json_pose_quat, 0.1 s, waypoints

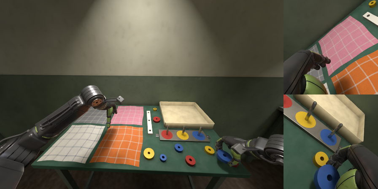R 400 -372 863, 0 1 -100, 100 1 0, 48, tips 15 14 124, 24 77 125, 7 78 125, -10 42 56, -22 42 51. L 534 189 953, 0 0 -100, -100 0 0, 96, tips 15 12 123, 21 -106 124, 4 -106 125, -13 -107 122, -28 -104 102. Base. Camera 113 2 1311, 90 4 -44, 4 -100 0
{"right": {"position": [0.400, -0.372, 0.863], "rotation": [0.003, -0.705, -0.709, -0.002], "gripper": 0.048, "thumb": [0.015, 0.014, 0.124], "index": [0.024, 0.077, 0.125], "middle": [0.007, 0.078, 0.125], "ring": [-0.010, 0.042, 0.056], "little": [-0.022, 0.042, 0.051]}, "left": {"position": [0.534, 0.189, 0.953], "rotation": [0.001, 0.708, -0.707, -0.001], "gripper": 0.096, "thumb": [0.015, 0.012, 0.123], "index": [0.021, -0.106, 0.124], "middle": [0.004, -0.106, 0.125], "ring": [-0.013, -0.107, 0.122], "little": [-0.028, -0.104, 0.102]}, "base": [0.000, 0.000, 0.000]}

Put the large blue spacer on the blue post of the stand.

{"right": {"position": [0.452, -0.362, 0.901], "rotation": [0.001, -0.707, -0.707, 0.000], "gripper": 0.034, "thumb": [0.016, 0.035, 0.120], "index": [0.023, 0.067, 0.123], "middle": [0.006, 0.066, 0.122], "ring": [-0.011, 0.043, 0.056], "little": [-0.021, 0.041, 0.051]}, "left": {"position": [0.535, 0.190, 0.952]}, "base": [0.001, 0.000, 0.001]}
